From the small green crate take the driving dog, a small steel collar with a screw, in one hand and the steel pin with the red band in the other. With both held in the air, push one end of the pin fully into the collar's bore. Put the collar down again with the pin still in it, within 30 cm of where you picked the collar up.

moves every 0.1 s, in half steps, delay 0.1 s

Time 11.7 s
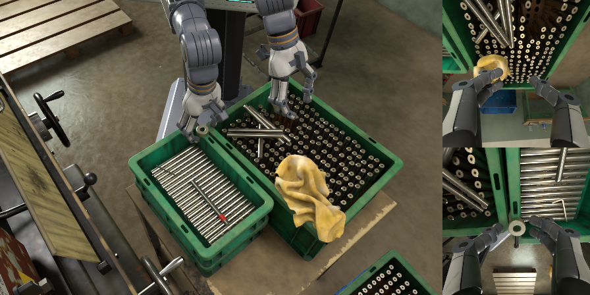C556 R492671378500600501423500436043t500469645i512529646m488530646e486609402 L547647378534590471574494567044t500531645i512470646m488470646e528597421

R496442501
R492434498
R484442497500492500500
R480456496500478500500
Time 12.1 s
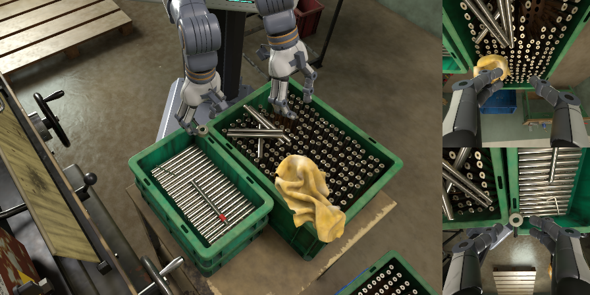C556 R492661378500600501423500436043t500469645i512529646m488530646e485602402 L547647378534590471574494567044t500531645i512470646m488470646e528597421

R475470495500466500500
R471476492500462500500
R467478491500462500500
R465480491500462500500
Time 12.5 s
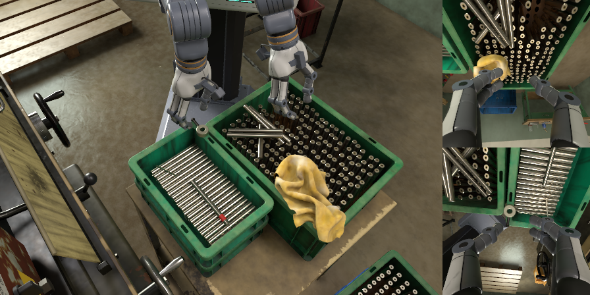C556 R486654376500600501440501420043t500469645i512529646m488530646e480595400 L547647378534590471574494567044t500531645i512470646m488470646e528597421

R465480491500462500500
R463480491500462500500
R465478491500460500500
R465480491500460500500
